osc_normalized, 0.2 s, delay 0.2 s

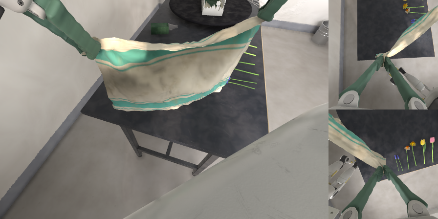R 411 -412 349, 19 7 -98, 61 -79 6, 2. L 460 -16 350, 30 -36 -88, -83 -55 -5, 2. Camera 189 -32 505, 49 -25 -84, -45 -89 0

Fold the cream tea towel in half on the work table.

[0.000, 0.000, 0.000, 0.000, 0.000, 0.000, 1.00, 0.000, 0.000, 0.000, 0.000, 0.000, 0.000, 1.00]
